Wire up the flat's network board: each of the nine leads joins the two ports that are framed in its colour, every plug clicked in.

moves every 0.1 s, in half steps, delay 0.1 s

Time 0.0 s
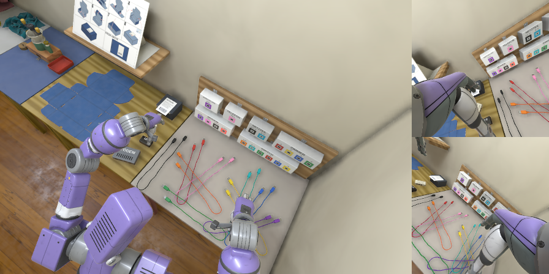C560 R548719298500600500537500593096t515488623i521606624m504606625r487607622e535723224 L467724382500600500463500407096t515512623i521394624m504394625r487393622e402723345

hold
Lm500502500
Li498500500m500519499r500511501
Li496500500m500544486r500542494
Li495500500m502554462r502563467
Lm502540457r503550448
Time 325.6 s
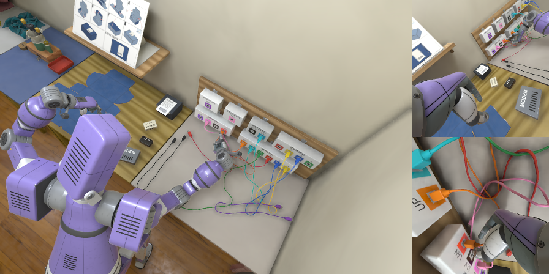C560 R549793421491500600500600500012t515528624i515566625m507543574r490540566e494789331 L389748415501600500423501437015t515475624i515432625m506457575r490460567e317747375

R497494500t500503500i500499500
Rt500505500i500496500
hold
Rt500504500i500496500
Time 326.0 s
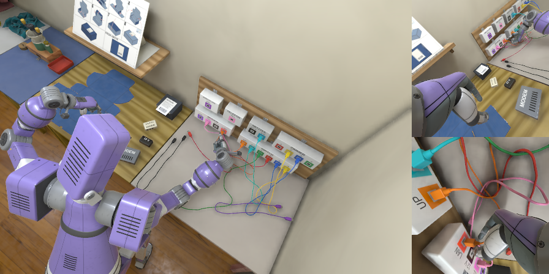C560 R548792421491500600500600500007t515532624i515563625m507543574r490540566e494789331 L389748415501600500423501437015t515475624i515432625m506457575r490460567e317747375

Rt500504500i500496500
Rt500504500i500496500
Rt500504500i501496500
Rt500504500i501496500
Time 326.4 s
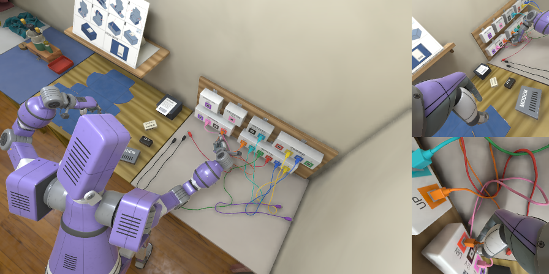C560 R548792421491500600500600500000t515536624i516559625m507543574r490540566e494789331 L389748415501600500423501437015t515475624i515432625m506457575r490460567e317747375

Rt500505500i501496500
Rt500501500i500498500
Rt501510496i501490496m500500499r500500499
Rt502520491i503480491m500500497r500500497
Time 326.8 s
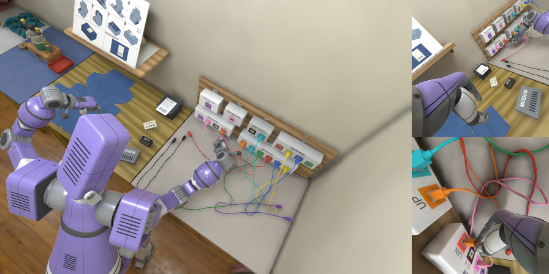C560 R548792421491500600500600500000t515538625i516556625m507543574r490540566e494789331 L389748415501600500423501437015t515475624i515432625m506457575r490460567e317747375

Rt503529486i505473486
Rt503528487i505474487m500500497r500500497
Rm500500497r500500497
Rm500500497
R501500502m500500497r500500497
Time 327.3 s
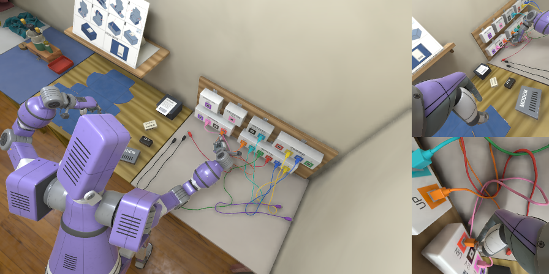C560 R548792421491500600500600500000t515540624i517555625m507543569r490540561e494789331 L389748415501600500423501437015t515475624i515432625m506457575r490460567e317747375

hold
Rm500500497r500501497
R505500504
R506498505m500500497r500501498
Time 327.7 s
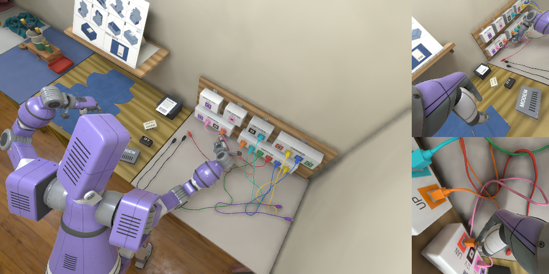C560 R549792421491500600500600500000t515540624i517555625m507544565r490541557e494788331 L389748415501600500423501437015t515475624i515432625m506457575r490460567e317747375

R506496508
R506496511
R507496512m500501499r500501499
R507494512t504521490i505475488
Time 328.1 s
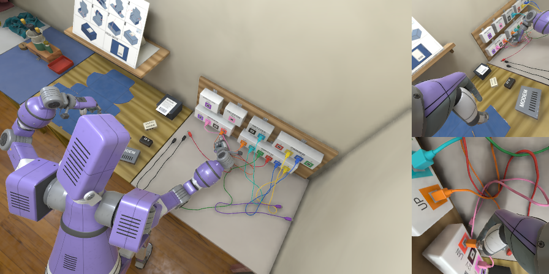C560 R549792421491501600500600499000t514545622i516555625m507544563r490542556e495788332 L389748414501600500423501437015t515475624i515432625m506457575r490460567e317747375

R508494514
hold
Rt504521490i505473487r499501500
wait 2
R510494513t505519491i505476488
